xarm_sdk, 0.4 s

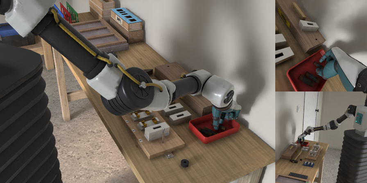R 440 -587 821, 0 0 -100, 97 -24 0, 12, tips 15 27 124, 15 67 126, 7 43 71, -10 40 62, -22 39 56. Base. Camera -444 -652 1504, 77 32 -55, 40 -92 1
arm.set_servo_cartesian([440.3, -587.2, 821.4, 180.0, -0.1, 76.0])
arm.set_gripper_position(110)
arm.move_thumb(14.9, 27.4, 124.0)
arm.move_index(15.2, 66.6, 125.7)
arm.move_middle(6.5, 43.1, 71.1)
arm.move_ring(-10.0, 40.0, 61.9)
arm.move_little(-21.8, 39.4, 55.8)
base.move(0.0, 0.0, 0.0)

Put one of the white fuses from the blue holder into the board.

arm.set_servo_cartesian([446.4, -573.9, 864.9, 180.0, -0.1, 74.5])
arm.move_thumb(14.9, 27.5, 124.0)
arm.move_index(15.2, 65.9, 125.7)
arm.move_middle(6.5, 43.1, 74.2)
arm.move_ring(-9.9, 39.5, 64.7)
arm.move_little(-20.8, 39.4, 59.8)
